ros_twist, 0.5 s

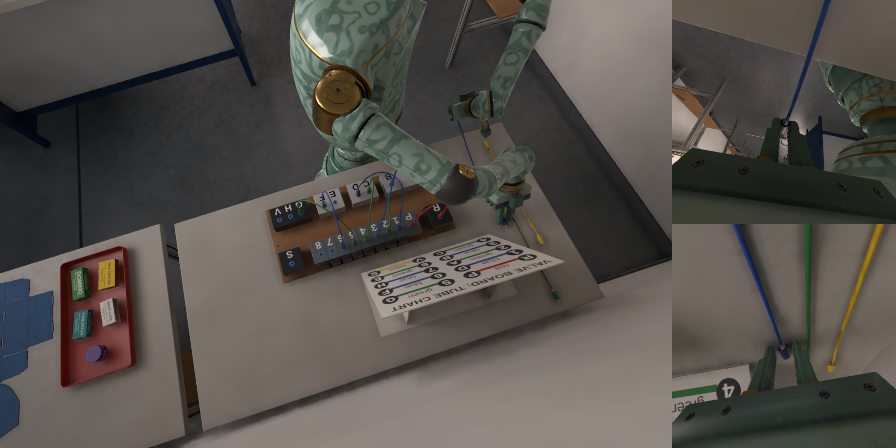R 574 -156 836, 33 -37 -87, 73 69 -1, 24. L 306 130 891, -40 43 -81, -73 -68 0, 12. Base. Camera 302 -659 1801, -20 27 -94, 90 42 -7

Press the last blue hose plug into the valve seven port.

right_twist: {linear: {x: -0.001, y: 0.000, z: -0.006}, angular: {x: 0.00, y: -0.01, z: 0.00}}
right_gripper: {position: 0.024}
left_twist: {linear: {x: -0.001, y: 0.000, z: 0.000}, angular: {x: 0.00, y: 0.00, z: 0.00}}
left_gripper: {position: 0.000}
cmd_vel: {linear: {x: 0.000, y: 0.000}, angular: {z: 0.000}}
